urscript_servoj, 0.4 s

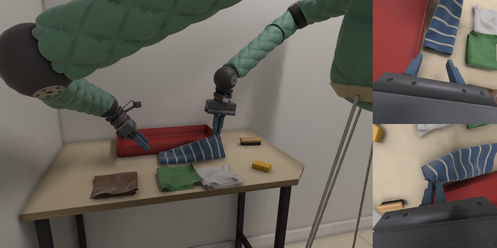R joints 86 30 -121 114 67 -55 -60, 614 -26 104, 6 12 -99, 46 88 14, 7. L joints 58 45 -83 82 112 -69 -94, 757 212 66, -30 -57 -77, -88 47 0, 60. Torso joints 866. Base. Camera -55 697 417, 73 -62 -28, -65 -76 0
servoj([1.5054, 0.5249, -2.1196, 1.9922, 1.1607, -0.9513, -1.0443]) # right
rq_move(239) # right
servoj([1.0168, 0.7802, -1.4478, 1.4260, 1.9500, -1.1982, -1.6409]) # left
rq_move(117) # left
set_torso([0.866])
set_base([0.000, 0.000, 0.0000])

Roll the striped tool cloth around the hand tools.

servoj([1.5042, 0.5217, -2.1202, 2.0009, 1.1310, -0.9576, -1.0194]) # right
servoj([1.0152, 0.7808, -1.4472, 1.4260, 1.9499, -1.1965, -1.6419]) # left
set_base([0.000, 0.000, -0.0002])
